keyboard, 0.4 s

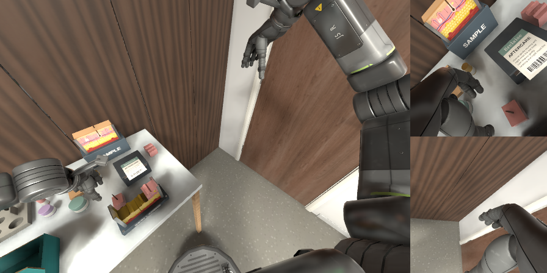R 161 149 496, 0 100 0, -24 0 97, 96, tips 15 -12 123, 21 106 124, 4 106 125, -13 107 122, -28 104 102. L -378 471 224, 7 99 -10, 58 -12 -81, 54, tips 15 -13 124, 24 -82 125, 6 -82 125, -10 -40 66, -22 -39 59. Base. Camera 1432, 0 68 73, 100 0 0

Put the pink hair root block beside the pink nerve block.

R> d1 w1 L> d26 f31 w1 x4 thumb 0 4 0 index 0 -1 0 middle 0 -1 0 ring 0 0 1
